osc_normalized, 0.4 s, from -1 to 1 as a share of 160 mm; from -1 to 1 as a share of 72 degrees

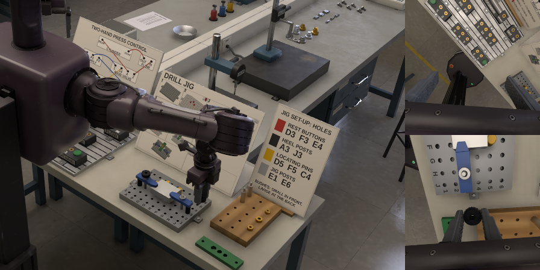R 360 -350 105, 0 -1 -100, 100 -8 0, 28. L 368 249 454, 0 0 -100, 64 -77 0, 110. Base. Camera -858 -992 1274, 73 39 -57, 52 -85 8

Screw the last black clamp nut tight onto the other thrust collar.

[-0.011, 0.365, 0.015, 0.001, 0.005, 0.231, 0.65, 0.000, 0.005, -0.001, 0.000, 0.000, 0.000, -1.00, 0.000, 0.000, 0.000]
